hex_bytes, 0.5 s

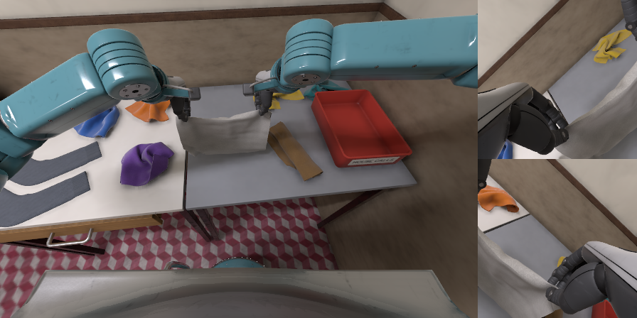R 61 340 371, -4 100 -1, -16 0 99, 0, tips 16 42 122, 21 56 124, 4 57 124. L -139 339 349, 4 100 0, 5 0 -100, 0, tips 15 -42 122, 21 -55 124, 4 -53 124. Base. Head 0 57. Camera 554, 0 84 54, 100 0 0

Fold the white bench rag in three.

7E69E583F800800800FFF8008008008008008008008008007DF615845800800800FFF800800800800800800800800800800800800800800
